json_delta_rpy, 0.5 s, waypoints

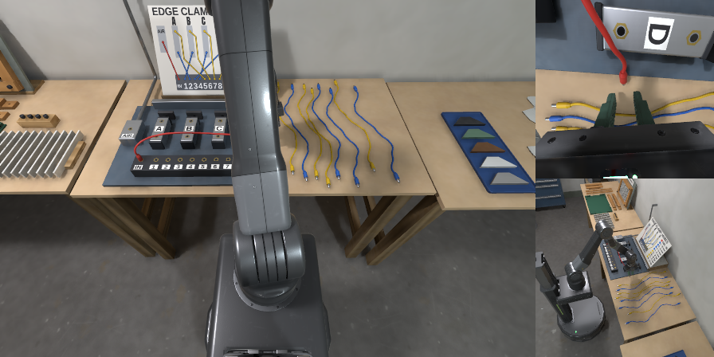R 549 -22 881, 2 -16 -99, 98 17 0, 26. Base. Head 0 55. Camera -96 0 1514, 57 0 -82, 0 -100 0

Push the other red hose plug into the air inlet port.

{"arm": {"position": {"x": -4.0, "y": 20.8, "z": -29.3}, "rotation": {"roll": -3.1, "pitch": -0.5, "yaw": -3.2}}, "base": {"forward": 0.0, "left": 0.2, "turn_left": 0.0}}
